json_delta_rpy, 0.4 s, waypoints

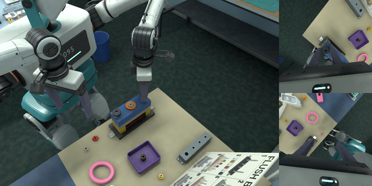R 276 -134 207, 0 0 -100, -97 -25 0, 100. L 401 96 132, 0 0 -100, 57 -82 0, 40. Base. Camera 677 -333 745, -37 53 -77, 84 55 -2

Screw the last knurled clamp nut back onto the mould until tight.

{"right": {"position": {"x": -0.1, "y": -0.1, "z": -0.1}}, "left": {"position": {"x": -0.6, "y": -0.6, "z": 0.2}, "rotation": {"roll": -0.5, "pitch": -0.1, "yaw": 37.7}, "grip": 0.17}, "base": {"forward": -0.1, "left": 0.0, "turn_left": 0.0}}
